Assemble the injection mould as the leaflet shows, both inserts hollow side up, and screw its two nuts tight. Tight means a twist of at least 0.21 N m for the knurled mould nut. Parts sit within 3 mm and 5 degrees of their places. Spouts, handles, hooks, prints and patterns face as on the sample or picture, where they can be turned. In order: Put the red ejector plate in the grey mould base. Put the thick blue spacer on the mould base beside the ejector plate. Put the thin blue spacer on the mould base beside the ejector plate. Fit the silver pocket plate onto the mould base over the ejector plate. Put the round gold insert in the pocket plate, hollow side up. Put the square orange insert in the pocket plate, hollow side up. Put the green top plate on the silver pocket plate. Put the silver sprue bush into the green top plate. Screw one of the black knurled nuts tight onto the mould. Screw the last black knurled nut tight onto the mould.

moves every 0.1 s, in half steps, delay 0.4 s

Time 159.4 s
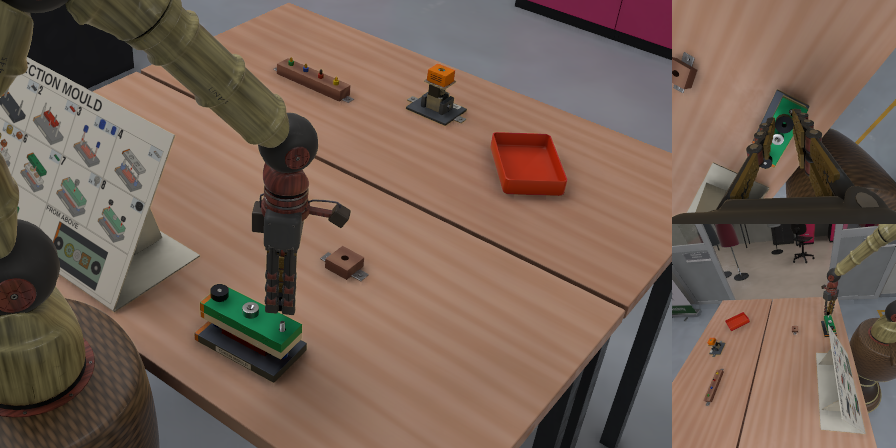C538 R495742519500600501495501400028e425601492

hold
hold
hold
hold
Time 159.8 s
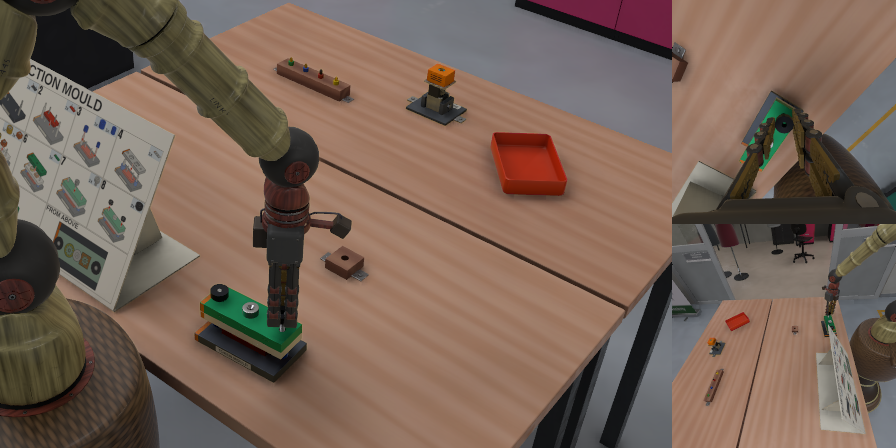C538 R496745516500600501501501400028e427602491

R498498501
hold
R497498500
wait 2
R499496498
hold
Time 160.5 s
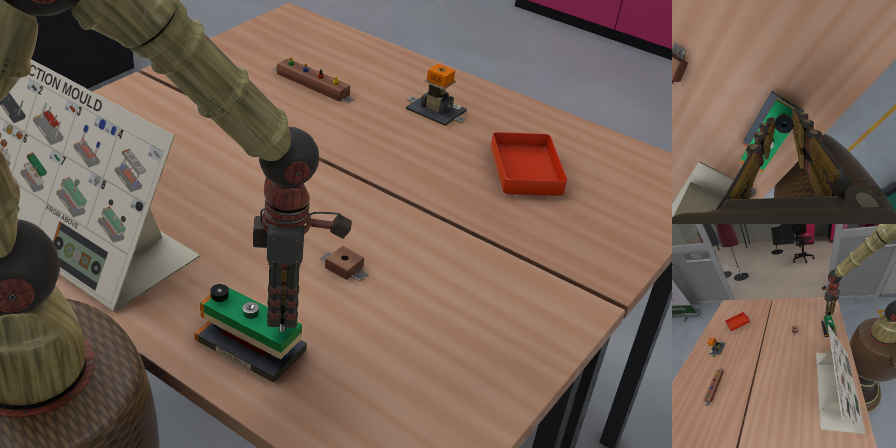C538 R496745517500600501501501400028e427602491

hold
R499498498
R500502500
R500508500
R500512497
R500514497500500497500
R499516498
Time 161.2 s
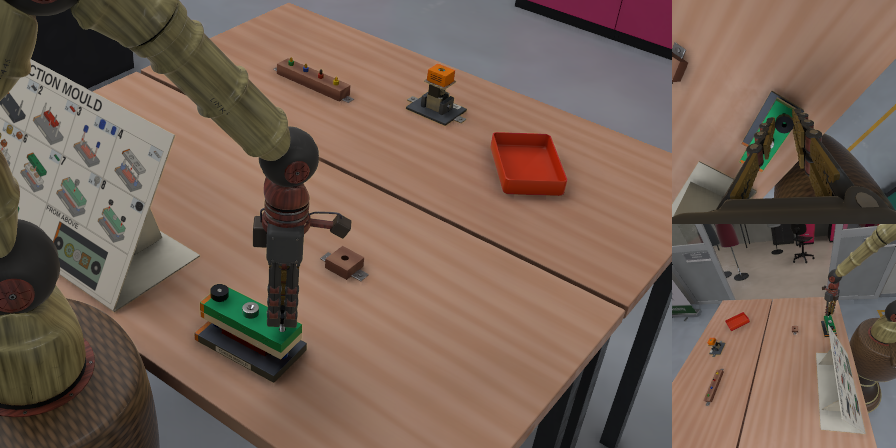C538 R496745517500600501501501400028e427602491

R497512500
R497506500
hold
hold
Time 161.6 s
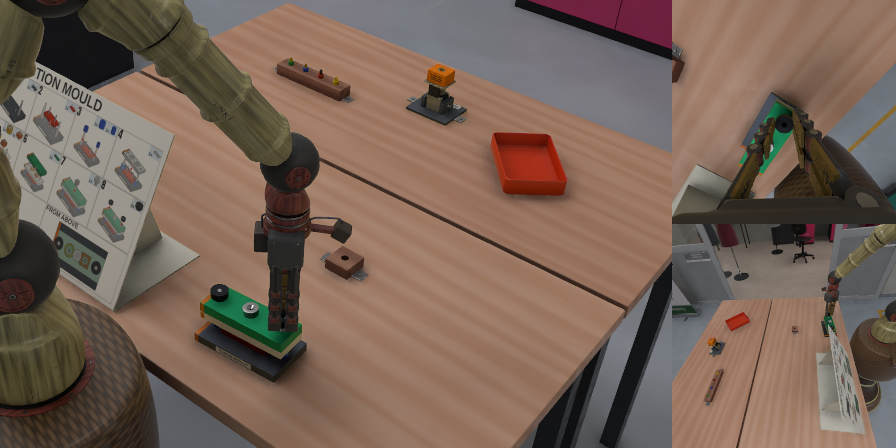C538 R496748517500600501501501400028e429603492

hold
R499502498
hold
hold
